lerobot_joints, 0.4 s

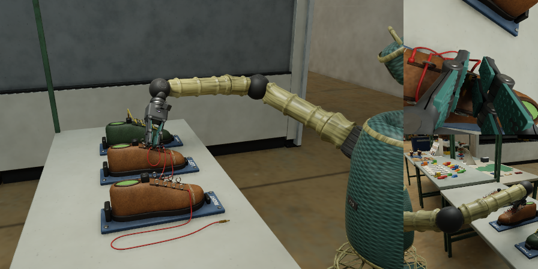R joints 117 48 69 77 -35 -68 -90, 881 -245 952, 13 69 -71, 91 20 35, 16. Torso joints 367. Camera 767 969 1426, -6 -94 -35, -100 7 -1
{"j1.pos": 117.3, "j2.pos": 47.9, "j3.pos": 69.0, "j4.pos": 77.1, "j5.pos": -35.5, "j6.pos": -68.4, "j7.pos": -89.6, "grip.pos": 14, "t1.pos": 366.7}

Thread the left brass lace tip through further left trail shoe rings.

{"j1.pos": 117.5, "j2.pos": 47.9, "j3.pos": 68.8, "j4.pos": 77.1, "j5.pos": -35.7, "j6.pos": -68.3, "j7.pos": -89.4, "grip.pos": 0, "t1.pos": 366.6}
